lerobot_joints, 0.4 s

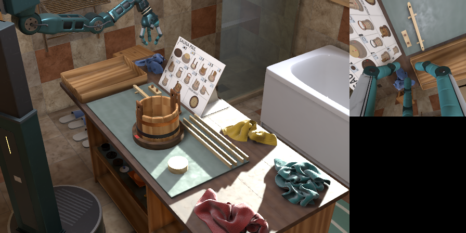R joints 23 67 45 -33 -89 -129, 632 -292 1141, 0 0 -100, -17 98 0, 39, tips 0 -29 153, 24 14 152, -24 14 153. Torso joints 769. Base. Camera -1257 -1510 2184, 72 41 -56, 49 -87 -1
{"j1.pos": 22.5, "j2.pos": 67.4, "j3.pos": 45.1, "j4.pos": -32.7, "j5.pos": -88.7, "j6.pos": -128.8, "grip.pos": 27, "thumb_x.pos": 0.0, "thumb_y.pos": -28.6, "thumb_z.pos": 152.9, "index_x.pos": 24.1, "index_y.pos": 13.9, "index_z.pos": 152.0, "middle_x.pos": -23.8, "middle_y.pos": 13.8, "middle_z.pos": 152.6, "t1.pos": 769.3, "forward.pos": 0.0, "left.pos": 0.0, "turn_left.pos": 0.0}

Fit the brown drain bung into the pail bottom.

{"j1.pos": 22.5, "j2.pos": 67.3, "j3.pos": 45.4, "j4.pos": -32.8, "j5.pos": -88.8, "j6.pos": -128.9, "grip.pos": 27, "thumb_x.pos": 0.0, "thumb_y.pos": -28.3, "thumb_z.pos": 153.0, "index_x.pos": 24.1, "index_y.pos": 14.3, "index_z.pos": 152.0, "middle_x.pos": -24.0, "middle_y.pos": 14.0, "middle_z.pos": 152.3, "t1.pos": 769.3, "forward.pos": 15.6, "left.pos": -1.7, "turn_left.pos": -13.0}
